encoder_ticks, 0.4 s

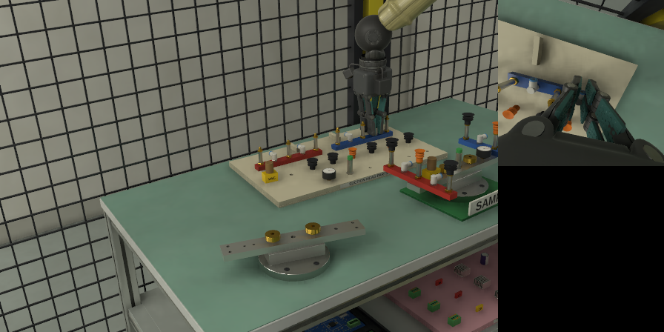R joints 121 32 22 86 -50 -49 53, 831 -367 45, 0 0 -100, -51 -86 0, 10. Torso joints 643. Base. Camera 298 936 570, 53 -75 -41, -83 -55 -7
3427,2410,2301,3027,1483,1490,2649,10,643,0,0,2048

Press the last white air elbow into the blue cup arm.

3429,2409,2299,3029,1484,1492,2651,25,642,0,0,2048
